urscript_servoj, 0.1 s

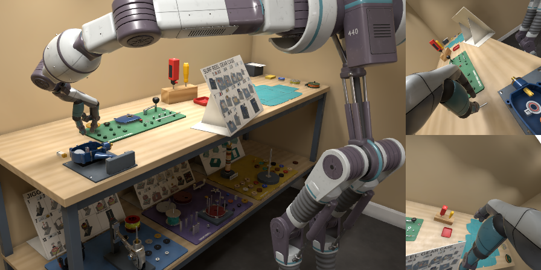R joints 119 21 -62 112 70 -114 81, 597 68 567, 0 0 -100, 100 0 0, 119, tips 21 -14 152, 30 130 154, 6 130 155. L joints 95 90 -106 67 -36 70 70, 446 781 71, 0 -1 -100, -40 91 -1, 4, tips 22 -41 153, 24 -75 155, 9 -54 93. Torso joints 499. Base. Camera -923 989 584, 83 -42 -37, -44 -90 3
servoj([2.0804, 0.3616, -1.0901, 1.9564, 1.2207, -1.9898, 1.4083]) # right
rq_move(0) # right
set_thumb([0.021, -0.014, 0.152]) # right
set_index([0.030, 0.130, 0.154]) # right
set_middle([0.006, 0.130, 0.155]) # right
servoj([1.6651, 1.5748, -1.8416, 1.1653, -0.6328, 1.2249, 1.2238]) # left
rq_move(247) # left
set_thumb([0.022, -0.041, 0.153]) # left
set_index([0.024, -0.075, 0.155]) # left
set_middle([0.009, -0.054, 0.093]) # left
set_torso([0.499])
set_base([0.000, 0.000, 0.0000])

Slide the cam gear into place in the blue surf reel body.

servoj([1.6683, 1.5806, -1.8360, 1.1703, -0.6398, 1.2295, 1.2293]) # left
rq_move(248) # left
set_middle([0.009, -0.054, 0.092]) # left
set_base([0.000, 0.000, -0.0003])
